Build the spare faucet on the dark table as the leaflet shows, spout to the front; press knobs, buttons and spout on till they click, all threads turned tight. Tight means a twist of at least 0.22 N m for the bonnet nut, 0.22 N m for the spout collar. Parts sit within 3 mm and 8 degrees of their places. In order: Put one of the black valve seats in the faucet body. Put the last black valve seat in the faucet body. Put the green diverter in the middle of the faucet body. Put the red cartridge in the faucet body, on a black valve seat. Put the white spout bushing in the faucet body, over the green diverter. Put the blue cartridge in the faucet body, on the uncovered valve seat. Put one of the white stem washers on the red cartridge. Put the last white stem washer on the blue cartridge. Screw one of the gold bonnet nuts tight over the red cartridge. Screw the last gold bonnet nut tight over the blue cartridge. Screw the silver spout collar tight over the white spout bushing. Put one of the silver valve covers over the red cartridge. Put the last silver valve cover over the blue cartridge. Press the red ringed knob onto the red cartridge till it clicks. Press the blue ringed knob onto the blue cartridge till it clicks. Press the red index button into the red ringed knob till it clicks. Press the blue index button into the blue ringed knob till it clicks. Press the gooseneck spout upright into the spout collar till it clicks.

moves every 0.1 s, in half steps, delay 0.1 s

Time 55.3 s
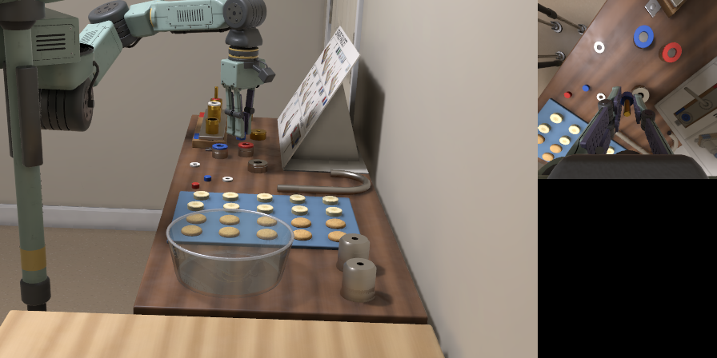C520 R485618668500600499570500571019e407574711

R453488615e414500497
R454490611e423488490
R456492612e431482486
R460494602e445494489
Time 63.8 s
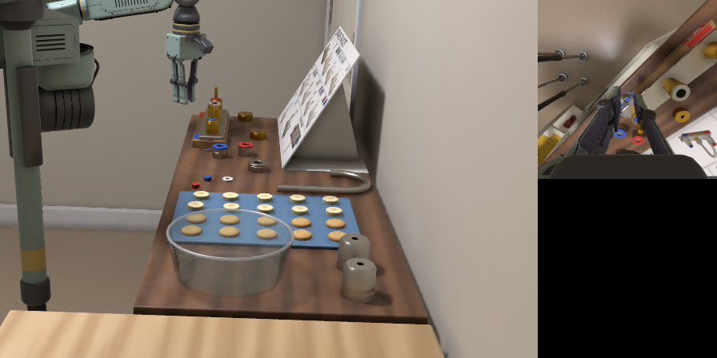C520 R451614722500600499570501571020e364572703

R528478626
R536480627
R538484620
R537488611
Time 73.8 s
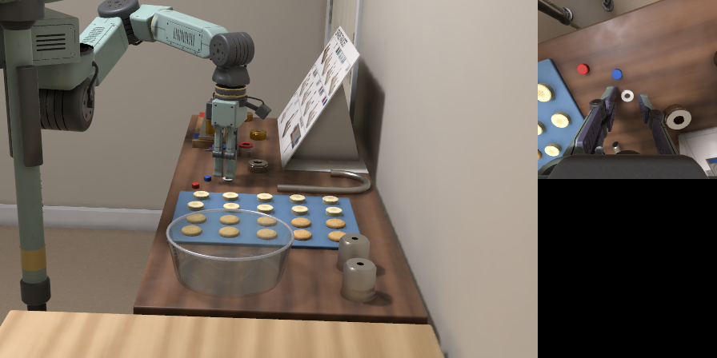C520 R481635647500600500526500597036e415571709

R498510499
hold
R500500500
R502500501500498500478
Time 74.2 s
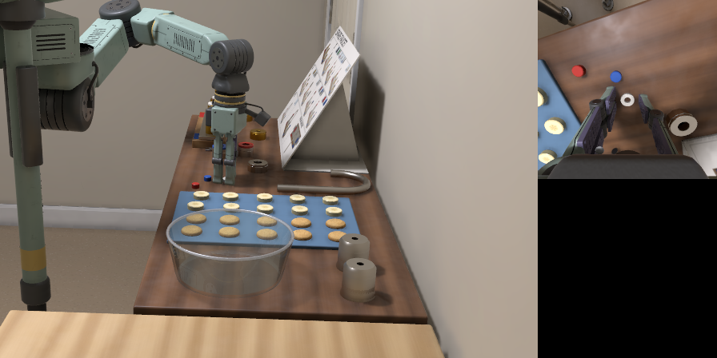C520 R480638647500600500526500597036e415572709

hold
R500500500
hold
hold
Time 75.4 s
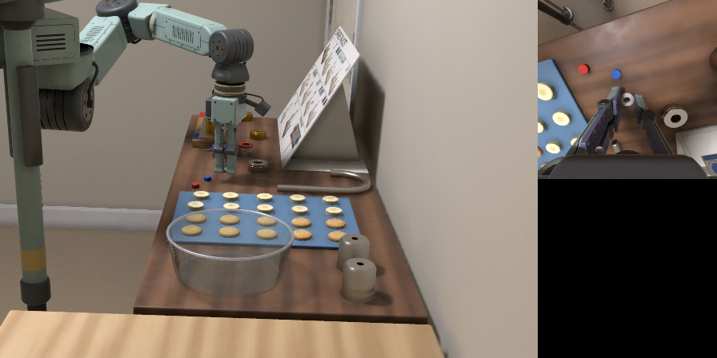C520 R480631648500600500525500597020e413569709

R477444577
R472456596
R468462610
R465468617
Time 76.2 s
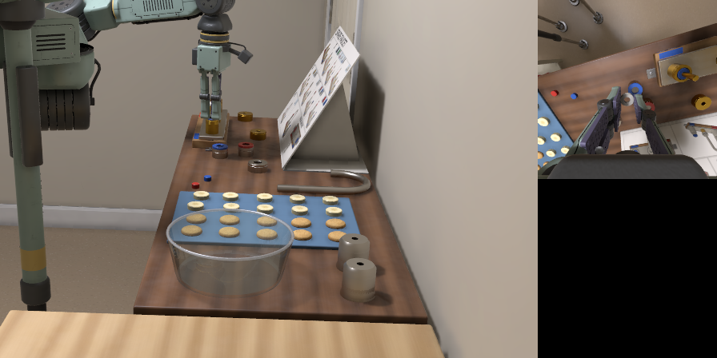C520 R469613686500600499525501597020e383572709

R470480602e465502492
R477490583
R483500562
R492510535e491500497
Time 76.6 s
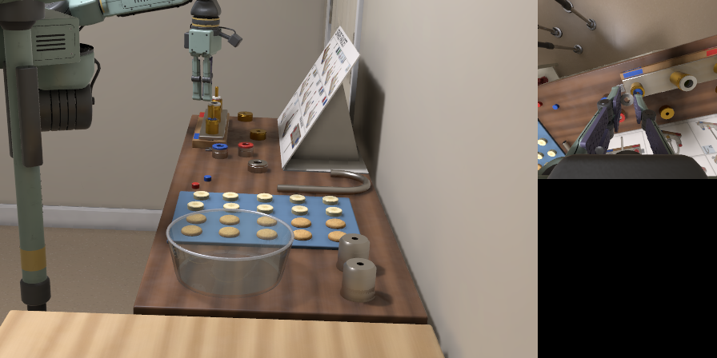C520 R463609708500600499525501597020e375571707

R497518514e493492495
hold
R500504500
hold
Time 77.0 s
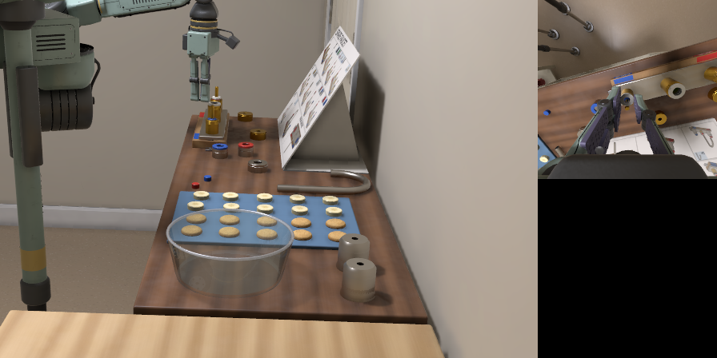C520 R461611712500600500525500597020e374571707

hold
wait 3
R512502496
R524502493
R532502492
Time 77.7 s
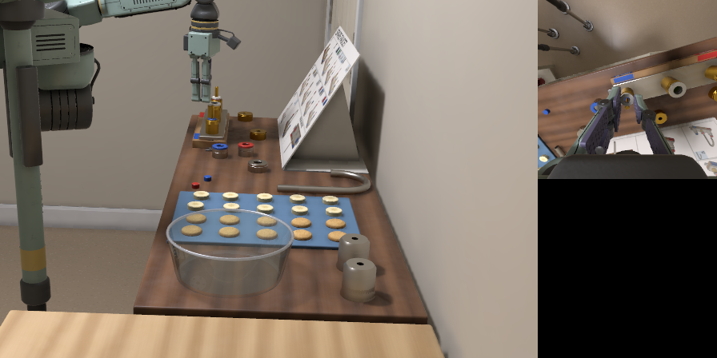C520 R463612712500600500525500597020e374571707

R531502492
R519502494
R507504498
R500506500
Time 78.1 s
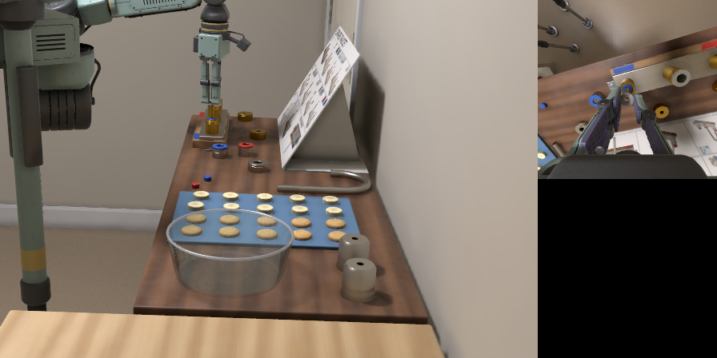C520 R468612710500600500525500597020e380570708

R498510499
R500512500
R500512500
R500508500
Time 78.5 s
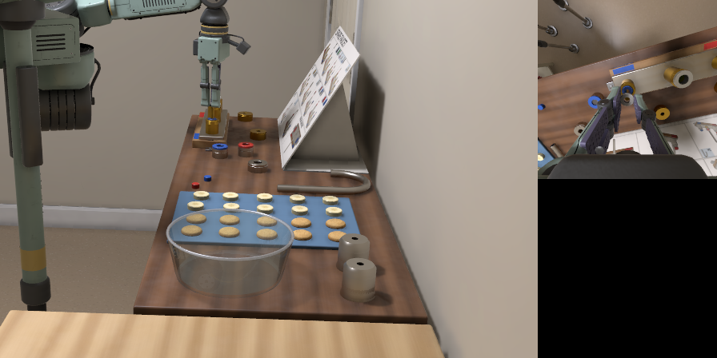C520 R468614710500600500525500597020e379571708

hold
hold
R500512500
R500526500
R500534500
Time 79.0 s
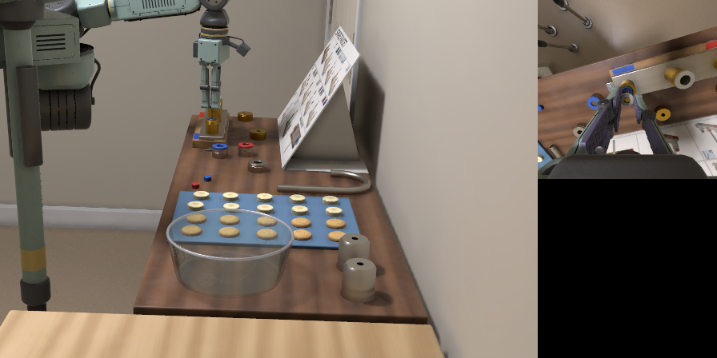C520 R468615710500600500525500597020e379572708

R499532502
R500520500
hold
R500500500
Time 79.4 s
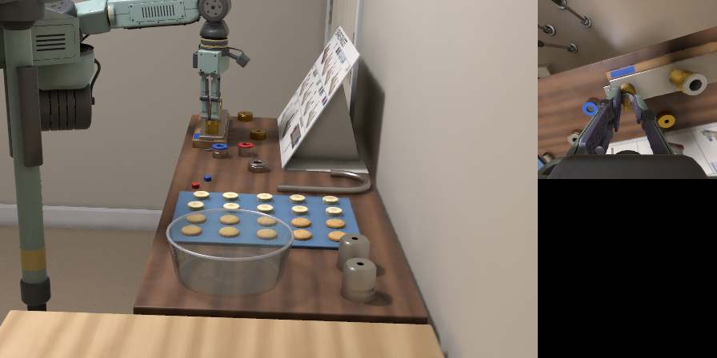C520 R468621711500600500525500597020e379574709

hold
R500500500500500500513
R500500500
hold
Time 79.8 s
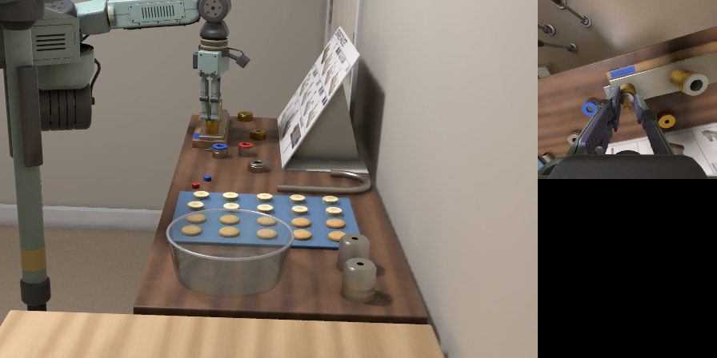C520 R468622710500600500525500597025e378574709

hold
hold
hold
R500480500
R500458500
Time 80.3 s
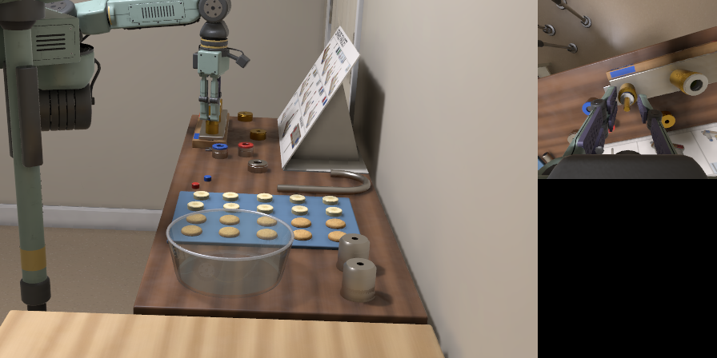C520 R468622710500600500525500597033e378574709

R501442503500498500500
R502438511500492500523
R510450531500476500500
R517468555500460500500
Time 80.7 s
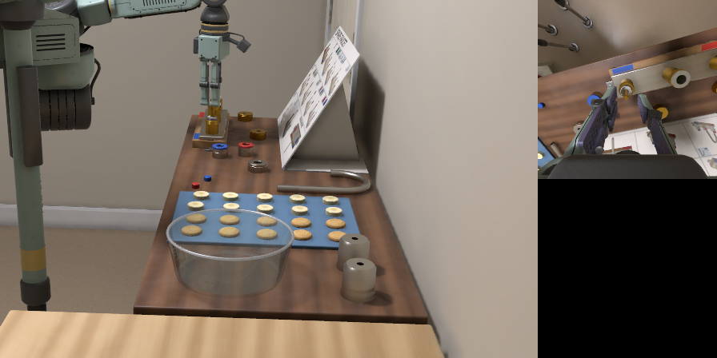C520 R468611711500600500523500597034e380569708

R525494581500444500500
R532510602500432500500
R534526614502426501500
R537534619502424501500
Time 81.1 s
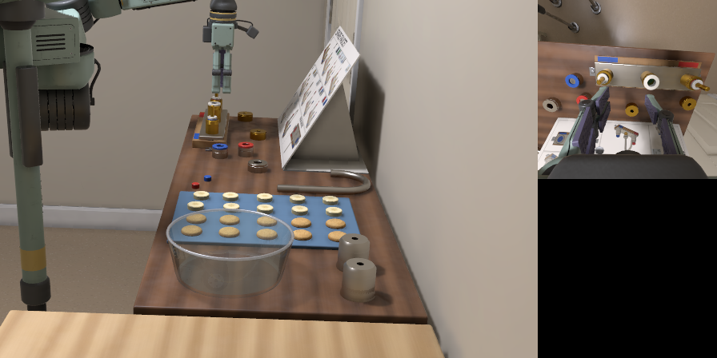C520 R473608727500600499486501599056e387566708

R537538623502424501500
R536540621503426499500
R535540616503430499500
R532540609504436499500
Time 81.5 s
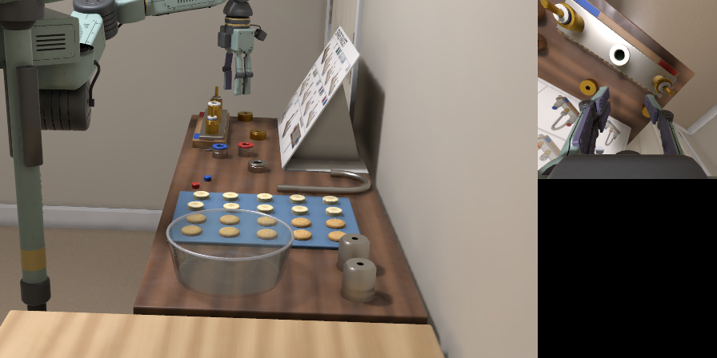C520 R480615751500600498438501578056e402569710

R528538588504452501500
R520536564504470501500
R511532536503486499500
R505528517
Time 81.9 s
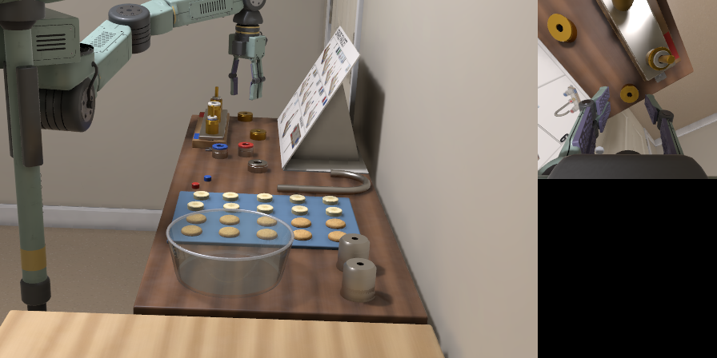C520 R486622770499600499414500552056e421576709

R501518504
hold
hold
hold
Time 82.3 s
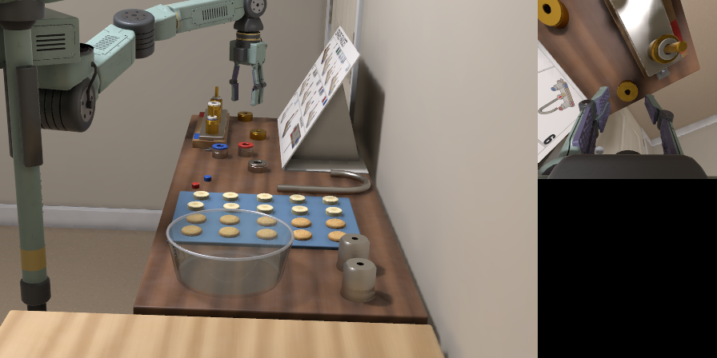C520 R486626772500600500413500550056e422578710

hold
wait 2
R502514501
R502528501
R499544502
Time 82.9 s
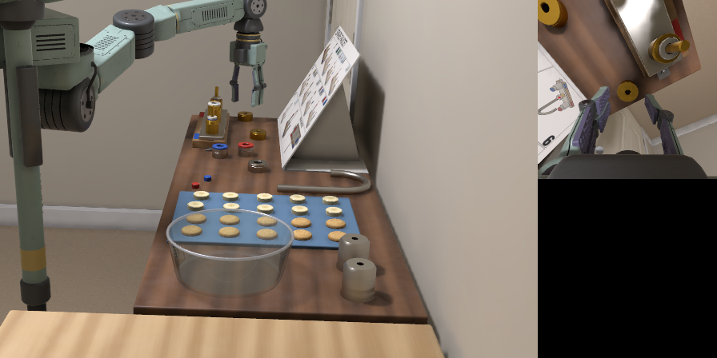C520 R486628772500600500413500550056e421578710

R499546502
R498540499
R500526500
R500514500
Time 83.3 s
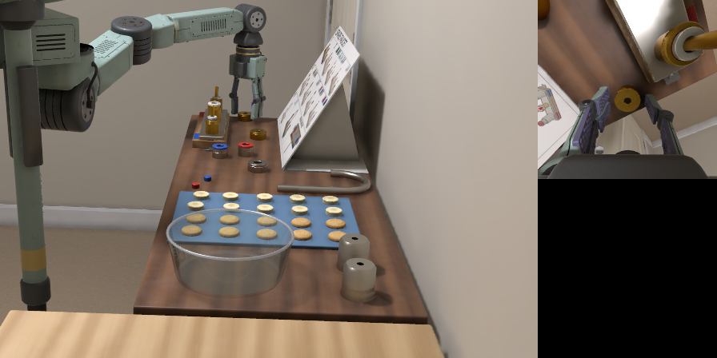C520 R486636772500600500413500550056e420582711

hold
hold
R500500500500500500473
hold
hold
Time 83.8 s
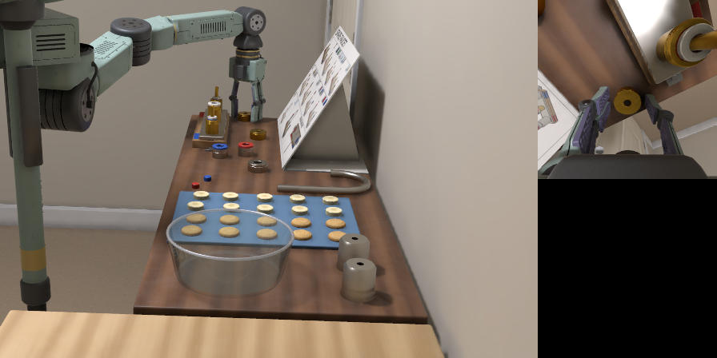C520 R486637772500600500413500550056e419583711

hold
hold
hold
hold
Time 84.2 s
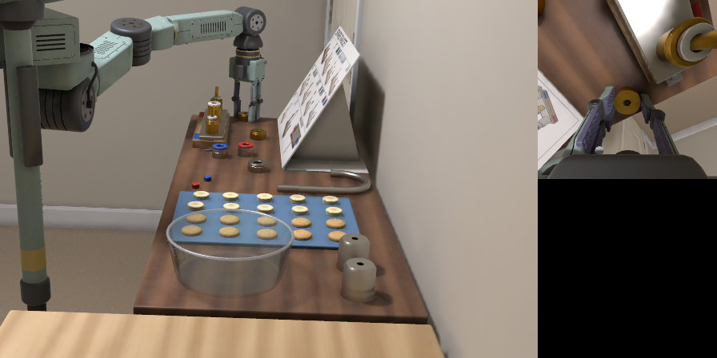C520 R486637772500600500413500550039e419583711

hold
hold
hold
R500484500500498500500
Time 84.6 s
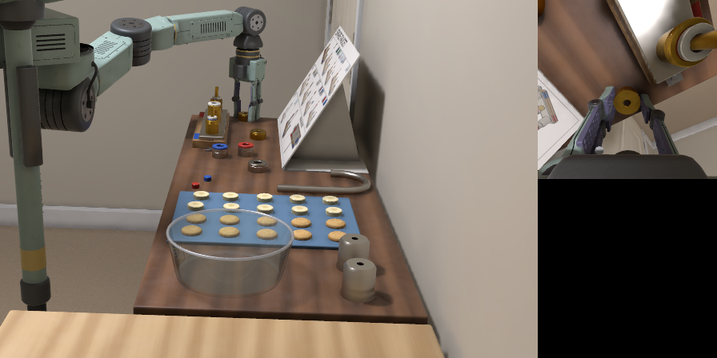C520 R486637772500600500413500550039e419583711

R498468499500494500500
R498454499500480500500
R496454499500464500500
R497454497500442500500
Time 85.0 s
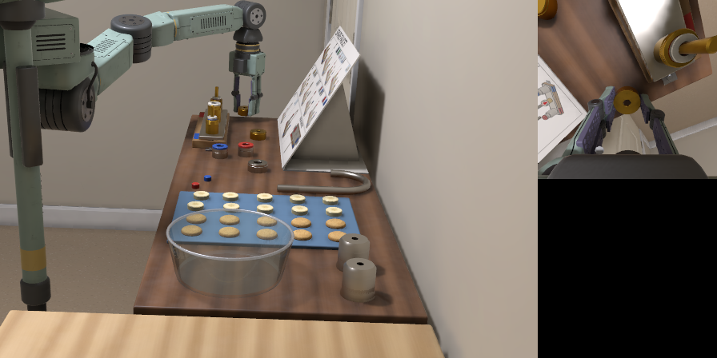C520 R486632772500600500410500544039e420580711

R493456495500424500500
R489456494500412500500
R486460493499408502500
R482460491499406502500
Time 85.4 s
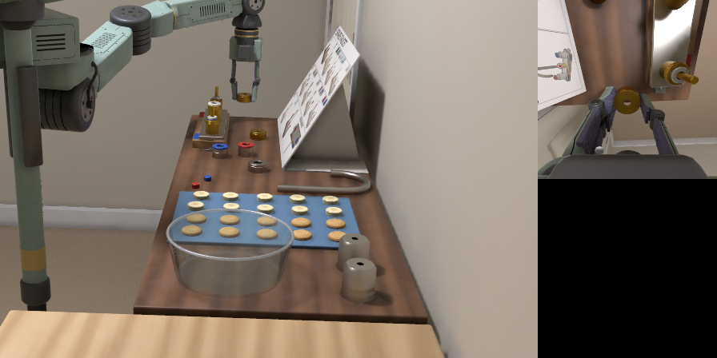C520 R485623771500600500400500496039e419575710

R481464489500404500500
R476466485500404500500
R470470483498404499500
R468474482498404499500
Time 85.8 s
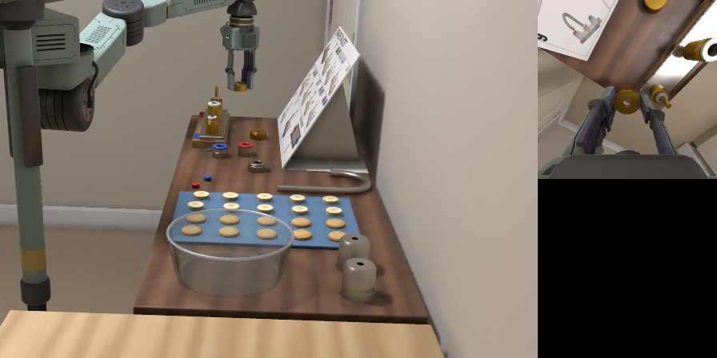C520 R481616769500600500424500435039e414570709

R466478482500408500500
R464480481500416500500
R464482481498428499500
R466486482498450499500
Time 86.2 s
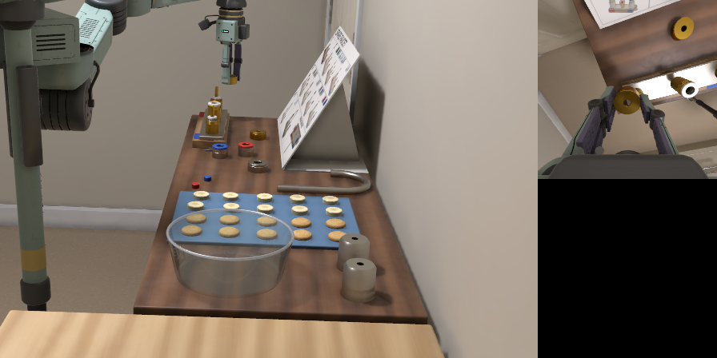C520 R474611765500600501479501402039e405564708

R466492482499466502500
R479506486
R489516494
R498516499498500499500
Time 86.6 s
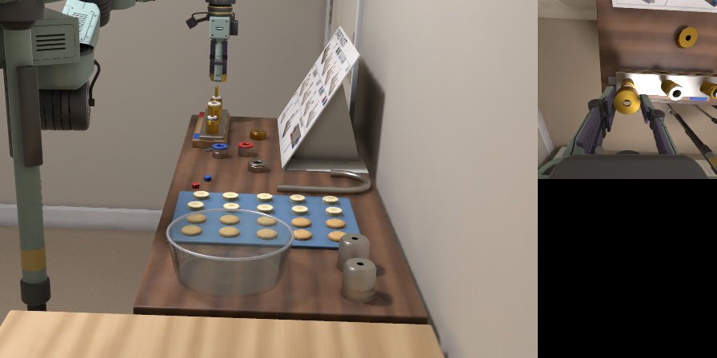C520 R467609761500600500506500400039e397560707

hold
hold
hold
hold
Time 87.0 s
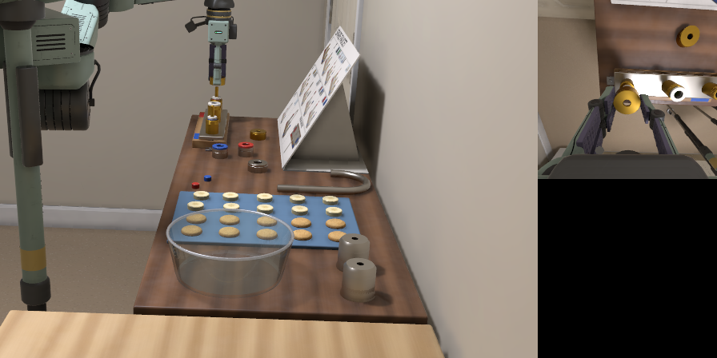C520 R467611761500600500506500400039e396561707

R500500500
R500504500
R500514500
R498524499
R500534500
R500540500
